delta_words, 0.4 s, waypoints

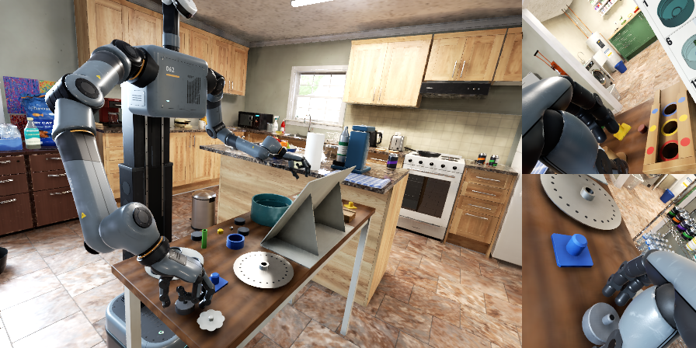R -133 429 495, 0 100 0, 98 0 20, 61, tips 17 8 123, 27 85 125, 6 86 125, -13 40 66. L 232 294 1251, 43 90 -2, -89 42 19, 29, tips 17 -24 124, 26 -70 125, 6 -69 124, -13 -40 66. Camera 451, 2 24 97, 100 -9 0

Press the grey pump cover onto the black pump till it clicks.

R right 1 down 8 tipaway 0 open 1t500500500i500500500m500500500r500500499 L right 0 open 1t500500500i501500500m500500500r500500500
